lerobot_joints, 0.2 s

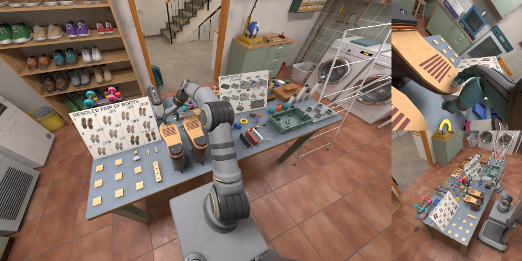R joints 13 43 12 68 32 74 -104, 549 62 202, 1 4 -100, 1 100 4, 55, tips 13 6 104, 18 73 105, 3 74 104. Torso joints 573. Base. Head -22 50. Camera 8 129 742, 60 -24 -76, -37 -93 0
{"j1.pos": 13.4, "j2.pos": 43.4, "j3.pos": 12.4, "j4.pos": 68.2, "j5.pos": 32.1, "j6.pos": 74.2, "j7.pos": -103.8, "grip.pos": 68, "thumb_x.pos": 12.6, "thumb_y.pos": 6.0, "thumb_z.pos": 104.3, "index_x.pos": 17.8, "index_y.pos": 73.4, "index_z.pos": 104.9, "middle_x.pos": 3.1, "middle_y.pos": 73.7, "middle_z.pos": 104.3, "t1.pos": 573.4, "forward.pos": 0.0, "left.pos": 0.0, "turn_left.pos": 0.0, "pan.pos": -21.9, "tilt.pos": 50.0}

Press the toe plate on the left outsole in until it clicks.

{"j1.pos": 12.2, "j2.pos": 44.0, "j3.pos": 11.7, "j4.pos": 68.7, "j5.pos": 30.3, "j6.pos": 72.7, "j7.pos": -103.7, "grip.pos": 67, "thumb_x.pos": 12.6, "thumb_y.pos": 5.1, "thumb_z.pos": 104.3, "index_x.pos": 17.8, "index_y.pos": 72.0, "index_z.pos": 105.5, "middle_x.pos": 4.2, "middle_y.pos": 72.6, "middle_z.pos": 106.4, "t1.pos": 572.1, "forward.pos": 0.0, "left.pos": 0.2, "turn_left.pos": 0.0, "pan.pos": -21.9, "tilt.pos": 49.9}
